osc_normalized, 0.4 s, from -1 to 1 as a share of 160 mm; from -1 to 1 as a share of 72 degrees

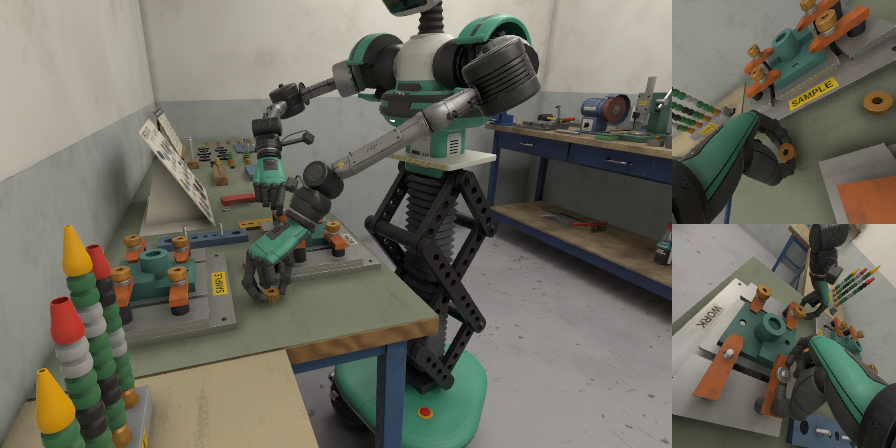R 450 -36 72, 1 0 -100, 39 92 0, 19, tips 16 22 107, 17 71 108, 6 43 69, -10 42 60, -22 41 54. L 588 214 18, 0 0 -100, -100 6 0, 23, tips 15 -29 124, 23 -66 125, 6 -66 125, -10 -40 61, -21 -40 55. Base. Camera 846 840 381, -51 -79 -33, -84 54 -1

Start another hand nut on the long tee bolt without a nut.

[0.005, -0.072, 0.235, 0.002, 0.004, 0.003, 0.59, 0.000, 0.000, 0.000, 0.001, 0.006, 0.000, 0.000, 0.003, 0.018, 0.001, -0.016, 0.029, 0.003, -0.001, 0.019, -0.006, -0.010, 0.293, 0.000, 0.000, 0.014, 0.84, 0.000, 0.000, 0.000, 0.000, 0.000, 0.000, 0.000, 0.000, 0.000, 0.001, -0.003, -0.018, -0.004, 0.000, -0.015, 0.000, 0.000, 0.000]
